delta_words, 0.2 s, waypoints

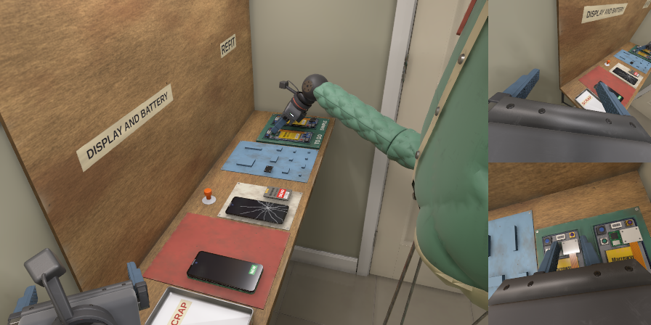R 77 642 1207, -60 77 22, 34 0 94, 40. L -231 383 318, -41 38 83, 91 13 39, 110. Base. Camera 665, -3 55 84, 100 6 0

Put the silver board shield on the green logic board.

R up 1 near 1 tipaway 0 open 5 L right 0 B500500500
